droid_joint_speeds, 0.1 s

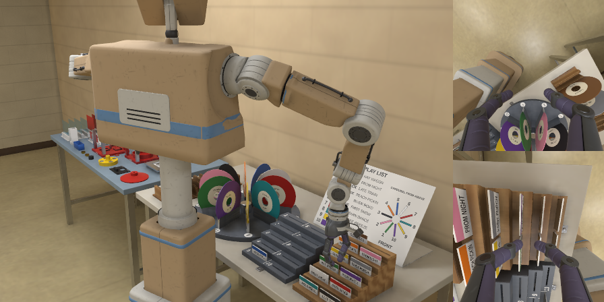R joints 41 68 -101 94 -31 -21 -54, 200 -464 117, 3 -2 -100, -94 34 -3, 19, tips 0 -18 146, 0 17 147. L joints 65 73 -79 117 -83 -9 -12, 266 416 311, -5 -3 -100, 82 58 -6, 52, tips 0 34 146, 0 -34 146. Torso joints 736. Base. Camera -1020 -877 880, 79 53 -31, 55 -83 -1

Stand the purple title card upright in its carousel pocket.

[-0.06, 0.04, 0.00, -0.44, 0.13, 0.41, -0.25, 0.86, 0.000, 0.000, 0.000, 0.000, 0.000, 0.000, 0.00, 0.00, 0.00, 0.00, 0.00, 0.00, 0.00, 0.58, 0.000, 0.000, 0.000, 0.000, 0.000, 0.000, 0.000, 0.000, 0.000, 0.00]
